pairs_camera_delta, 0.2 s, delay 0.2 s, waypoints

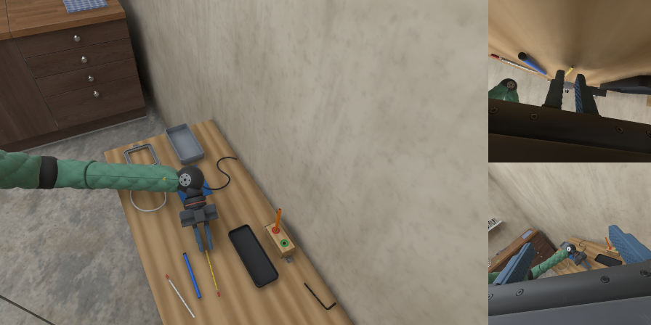R -59 225 338, 17 -68 72, 93 35 11, 110. L -116 255 1023, 24 97 -10, 95 -21 23, 17. Camera 956, 3 -67 -74

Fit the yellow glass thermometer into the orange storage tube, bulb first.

R: position x=+0 y=-1 z=+0 rotation rx=+0.0 ry=+0.0 rz=+0.0 | L: position x=+0 y=+7 z=+6 rotation rx=+0.0 ry=-0.3 rz=-0.4
